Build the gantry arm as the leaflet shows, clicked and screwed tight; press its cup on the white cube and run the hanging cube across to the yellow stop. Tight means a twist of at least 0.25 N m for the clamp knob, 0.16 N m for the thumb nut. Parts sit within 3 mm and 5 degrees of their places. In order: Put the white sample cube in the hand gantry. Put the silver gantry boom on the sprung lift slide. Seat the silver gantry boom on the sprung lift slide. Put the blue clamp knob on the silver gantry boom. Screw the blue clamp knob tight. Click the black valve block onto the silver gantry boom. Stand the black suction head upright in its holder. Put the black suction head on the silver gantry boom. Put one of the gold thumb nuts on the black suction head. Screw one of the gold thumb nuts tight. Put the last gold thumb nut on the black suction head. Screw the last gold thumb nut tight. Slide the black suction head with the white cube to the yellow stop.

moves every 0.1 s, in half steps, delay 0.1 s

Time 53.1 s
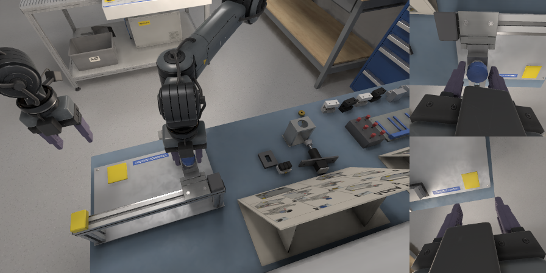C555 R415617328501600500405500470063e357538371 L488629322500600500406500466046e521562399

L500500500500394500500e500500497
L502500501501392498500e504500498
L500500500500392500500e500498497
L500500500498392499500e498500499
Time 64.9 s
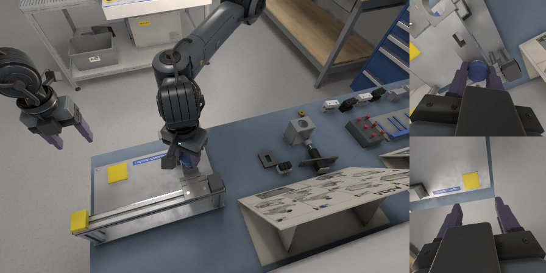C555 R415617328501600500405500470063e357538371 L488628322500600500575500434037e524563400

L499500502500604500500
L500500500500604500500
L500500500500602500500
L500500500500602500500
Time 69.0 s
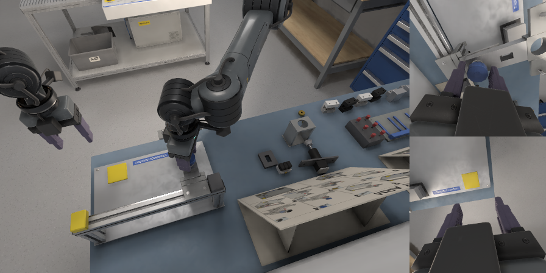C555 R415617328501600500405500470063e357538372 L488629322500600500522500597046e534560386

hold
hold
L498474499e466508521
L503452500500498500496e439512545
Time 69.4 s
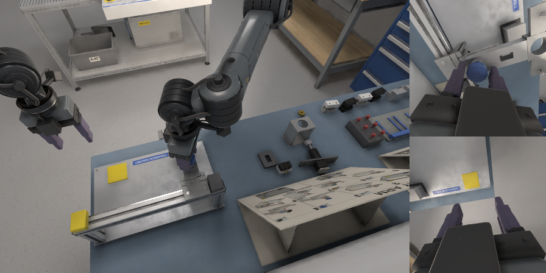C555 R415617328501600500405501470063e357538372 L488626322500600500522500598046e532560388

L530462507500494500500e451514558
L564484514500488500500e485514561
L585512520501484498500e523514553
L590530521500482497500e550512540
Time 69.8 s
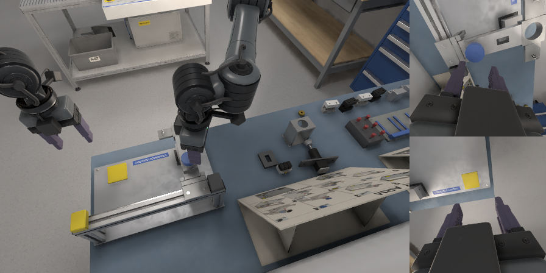C555 R415617328501600500405500470063e357538371 L502624325500600501512499599042e527563400

L592538517498482499500
L592540517500482500500
L591540519500482500500
L590540521500482500500
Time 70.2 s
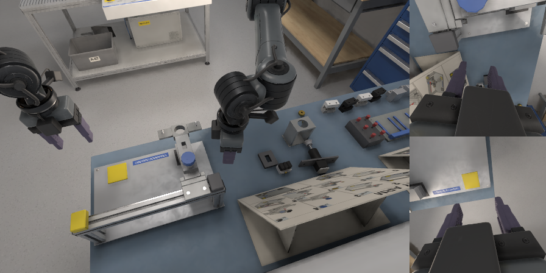C555 R415617328501600500405500470063e357538371 L519631328500600500500500600042e541565406

L593540520500482500500
L591540519500482500500
L590540518500484500500
L591540519498484499500
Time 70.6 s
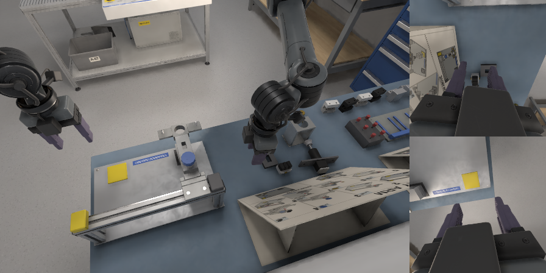C555 R415617328501600500405501470063e357538371 L542641333500600500486500599042e555563411

L591538519498482499500
L590540521500482500500
L584542518500482500500
L577546515500484500500
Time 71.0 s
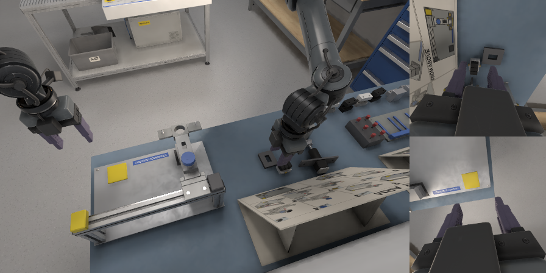C555 R415617328501600500405501470063e357538371 L561651337500600500472500596042e565560413

L546546510
L519542505498498499500
L503526500
hold
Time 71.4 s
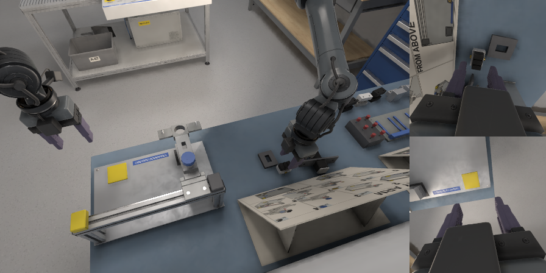C555 R415617328500600500405500470063e357538371 L566658338500600500470500595042e568559412

hold
hold
hold
hold
L500522500
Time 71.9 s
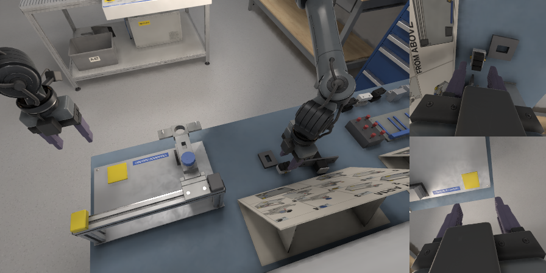C555 R415617328501600500405500470063e357538371 L566658338500600500470500595042e568559412

L502544501502500501500
L502546501
L500538500
L499524502
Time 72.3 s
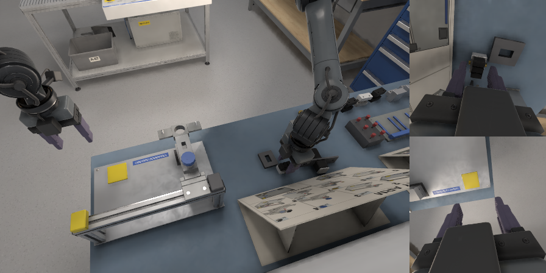C555 R415617328501600500405500470063e357538371 L566668338500600501470499595042e567559407

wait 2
L500500500500500500460
L500500500500500500460
L500500500500500500460
hold
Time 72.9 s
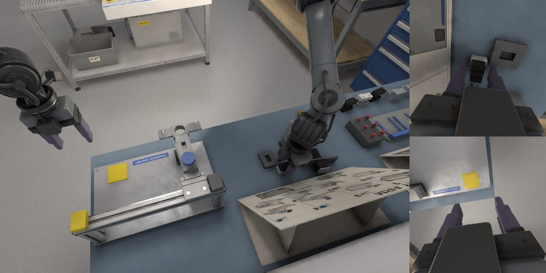C555 R415617328501600500405500470063e357538371 L566668338500600500470500595042e567559406

hold
L500500500500500500471
hold
hold
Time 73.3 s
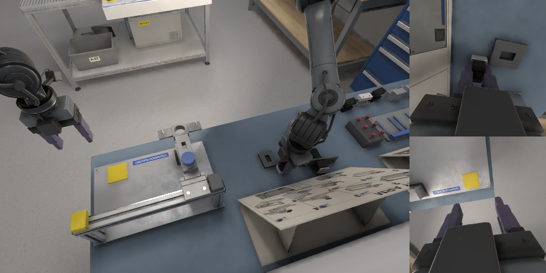C555 R415617328501600500405500470063e357538371 L566668338500600500470499595021e567559406

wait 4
L497474500500498500500
L487448500500494500500
L459442499500478500500
L426446498500460500500e445520540
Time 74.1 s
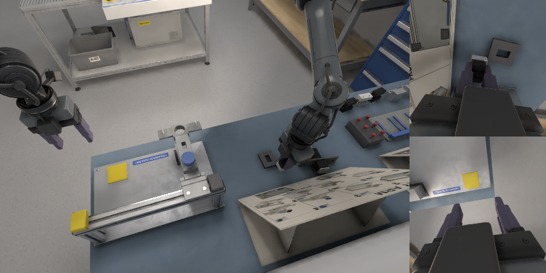C555 R416617328501600500405501470063e357538371 L562659338500600500462500593021e566560412

L406448497500452500500
L406448497500450500500
L409450497500448500500
L408450498500448500500
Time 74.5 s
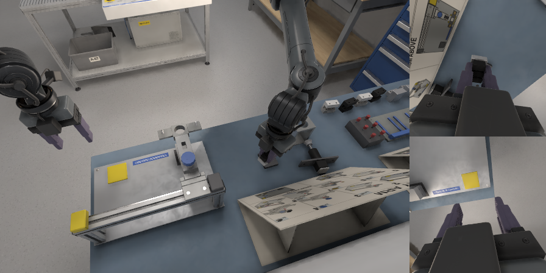C555 R415617328501600500405500470063e357538371 L542648338500600500431500572021e551564420

L406450497500450500500
L407450495500450500500
L409450497500450500500
L408452498500450500500
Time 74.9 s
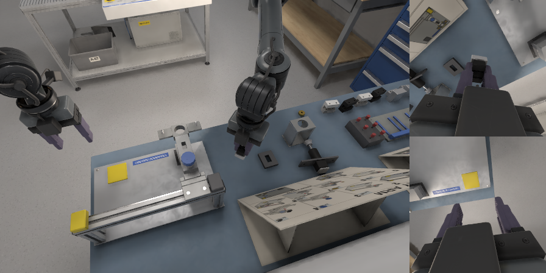C555 R415617328500600500405500470063e357538371 L522637337500600500409500541021e541565423

L408452498500450500500
L409450497500452500500
L409450497500452500500
L409450497500450500500
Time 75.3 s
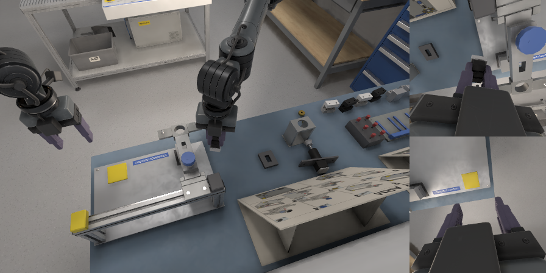C555 R415617328501600500405500470063e357538371 L501626337500600500400500504021e538565419

L410452498500450500500
L416462497500454500500
L444496498500470500500
L474524499500486500500
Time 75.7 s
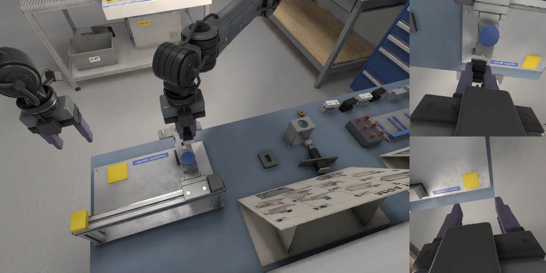C555 R415617328500600500405500470063e357538371 L484619336501600500404501472021e535565411

L493524502
hold
hold
hold
L501512498499498502500
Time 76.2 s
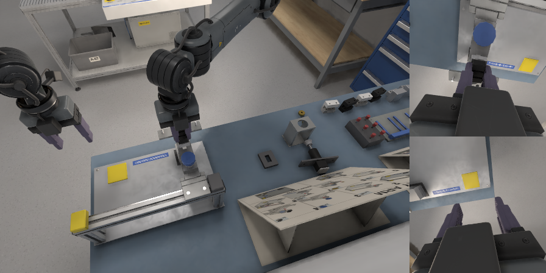C555 R415617328501600500405500470063e357538371 L483622336501600500405501470021e534565411

L501524498
L500526500
L500522500
L503528500
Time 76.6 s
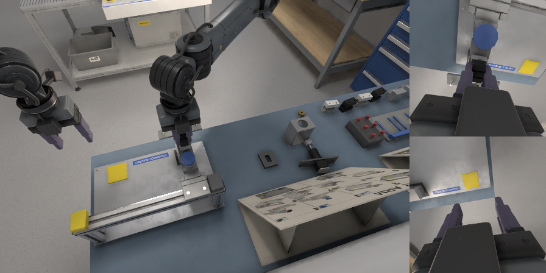C555 R415617328501600500405500470063e357538371 L483627336500600500405500469021e534565412

L501534498
L501540498500500500500
L501540498
L501536498
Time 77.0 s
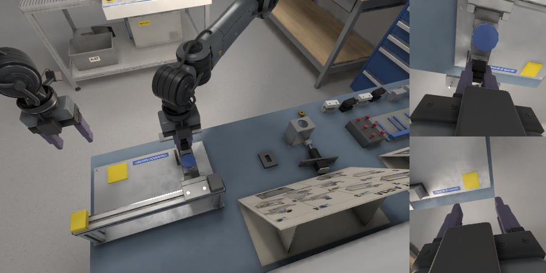C555 R415617328501600500405500470063e357538371 L483633336500600500405500469021e532565411

L503530500
L503524500
L503520500
L503506500
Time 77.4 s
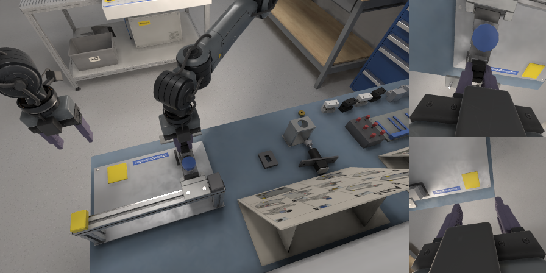C555 R415617328501600500405500470063e357538372 L483634336499600500405499469021e532565411

L503490500
L503474500
L503470500
L501478498
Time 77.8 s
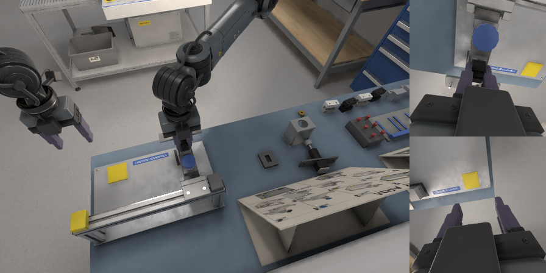C555 R415617328501600500405500470063e357538371 L483629336499600500405499469021e533565412

L501488498
L501496498
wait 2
L501496498500500500514
hold
